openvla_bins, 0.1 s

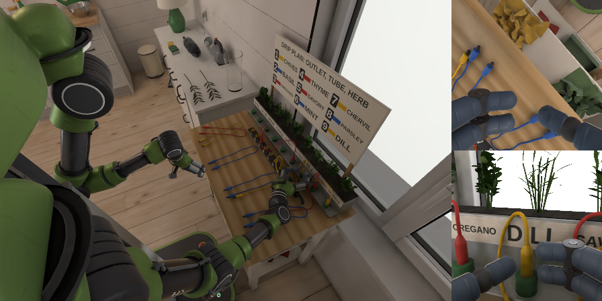R 325 88 918, 79 -53 31, 59 51 -63, 17, tips 0 -18 129, 12 16 131, -12 16 131. L -115 99 929, 56 55 62, -72 -4 69, 18, tips 0 18 129, 12 -17 131, -12 -17 131. Base. Camera 1608, -9 -64 -77

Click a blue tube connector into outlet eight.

123 130 125 128 128 128 15 128 127 128 128 128 128 128 129 128 128 128 128 128 128 128 38 128 128 128 128 128 128 128 128 128 128 128 128
